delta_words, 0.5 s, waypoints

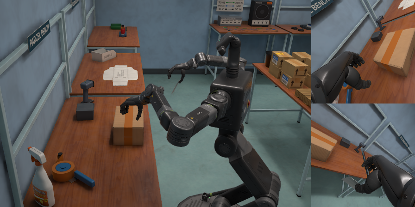R 150 748 1990, -33 94 6, -92 -33 21, 62, tips 15 7 124, 21 84 125, 4 84 125, -12 84 122, -27 86 109. L -102 754 1464, -18 98 12, 81 22 -55, 59, tips 15 -9 125, 21 -84 125, 4 -84 126, -13 -84 122, -28 -87 109. Base. Camera 1012, 1 42 91, 100 -3 0

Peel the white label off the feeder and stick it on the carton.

R right 29 up 7 away 33 tipnear 1 cw 2 tipright 4 close 2t500502500i500500500m500500499r500500500l500499500 L right 5 up 13 near 41 tipaway 2 tipleft 2t500500500i500500500m500500500r500500500l500501500 B500500500
